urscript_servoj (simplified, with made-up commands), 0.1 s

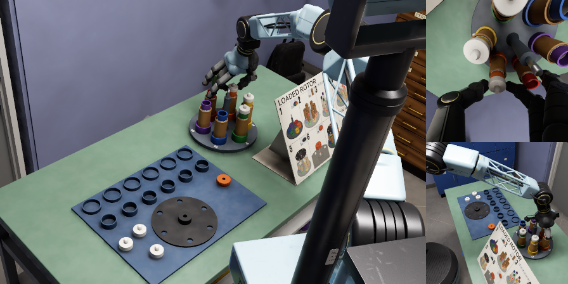R joints 15 67 27 57 -30 46 -82, 1018 -40 1016, 28 3 -96, -7 100 1, 30, tips 0 -27 175, 30 95 176, 0 26 177, -30 95 176. Torso joints 666. Camera -465 525 2007, 74 -26 -62, -25 -96 10
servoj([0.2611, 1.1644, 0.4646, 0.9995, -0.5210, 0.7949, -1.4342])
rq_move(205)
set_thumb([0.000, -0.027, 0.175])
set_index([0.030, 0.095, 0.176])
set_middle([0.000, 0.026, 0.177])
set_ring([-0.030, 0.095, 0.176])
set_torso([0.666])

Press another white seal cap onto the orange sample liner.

servoj([0.2566, 1.1863, 0.4592, 0.9886, -0.5237, 0.7864, -1.4353])
rq_move(230)
set_thumb([0.000, -0.003, 0.165])
set_index([0.030, 0.095, 0.177])
set_middle([0.000, -0.013, 0.159])
